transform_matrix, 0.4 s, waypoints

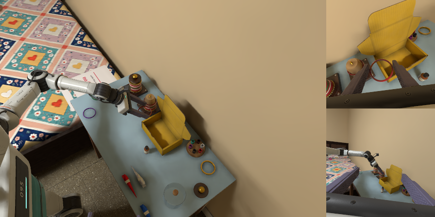R 394 -165 1126, 36 93 -7, 93 -36 0, 128. L 631 330 904, 70 -8 -71, -12 -99 0, 71. Base. Camera 438 -319 1871, 24 53 -81, 94 -32 7
right matrix: 0.025 0.932 0.361 0.394 0.064 -0.362 0.930 -0.165 0.998 0.000 -0.069 1.126; gripper: 0.128
left matrix: 0.701 -0.117 0.704 0.631 -0.084 -0.993 -0.081 0.330 0.708 -0.002 -0.706 0.904; gripper: 0.071
base: 0.000 0.000 0.000

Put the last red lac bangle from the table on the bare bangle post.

right matrix: 0.025 0.932 0.361 0.394 0.065 -0.362 0.930 -0.165 0.998 0.000 -0.070 1.126
left matrix: 0.687 -0.221 0.692 0.679 -0.160 -0.975 -0.153 0.426 0.709 -0.006 -0.706 0.906; gripper: 0.067
